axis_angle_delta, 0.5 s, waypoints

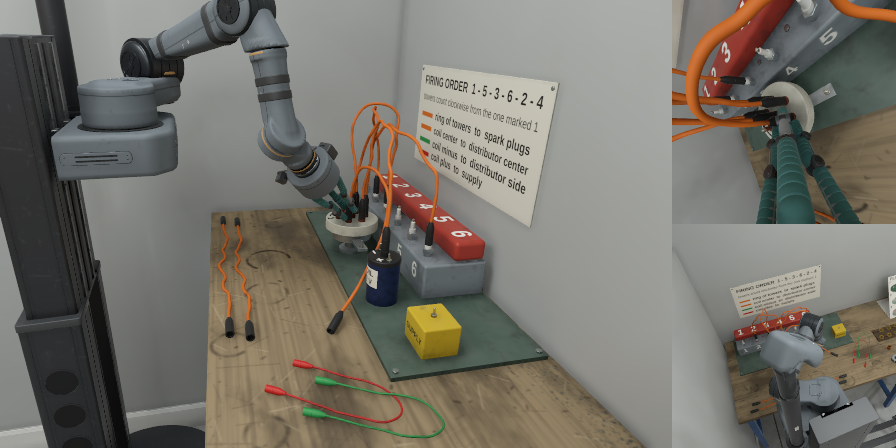R 530 1 135, 61 39 -69, 19 -91 -36, 20. Base. Camera 174 -991 515, 30 88 -37, 95 -31 3

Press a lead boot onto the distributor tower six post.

position: 0.0 0.1 -0.2; rotation: 0.16 0.93 -0.34 0.9; gripper: 3.5
base: 0.0 0.0 0.0
